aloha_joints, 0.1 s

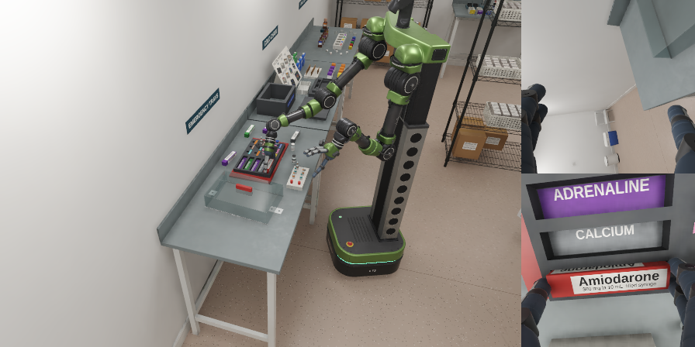R joints -19 43 37 35 -56 117, 694 50 51, 2 0 -100, -38 -92 -1, 125, tips 0 -71 146, 12 71 147, -12 71 147. L joints 25 0 135 -1 -104 -2, 528 431 317, 86 40 -33, -31 -11 -94, 126, tips 0 75 145, 12 -74 147, -12 -74 147. Torso joints 736. Base. Camera 852 1838 1364, -5 -79 -61, -100 7 -2
[0.438, -0.008, 2.363, -0.016, -1.812, -0.029, 1.00, 0.000, 0.075, 0.145, 0.012, -0.074, 0.147, -0.012, -0.074, 0.147, -0.339, 0.751, 0.651, 0.615, -0.969, 2.049, 0.99, 0.000, -0.071, 0.146, 0.012, 0.071, 0.147, -0.012, 0.071, 0.147, 0.736, 0.000, 0.000, 0.000]

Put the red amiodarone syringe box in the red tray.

[0.438, -0.008, 2.363, -0.016, -1.812, -0.029, 1.00, 0.000, 0.075, 0.145, 0.012, -0.074, 0.147, -0.012, -0.074, 0.147, -0.338, 0.744, 0.663, 0.614, -0.974, 2.052, 0.87, 0.000, -0.062, 0.149, 0.012, 0.065, 0.149, -0.012, 0.063, 0.149, 0.736, 0.000, 0.000, 0.000]
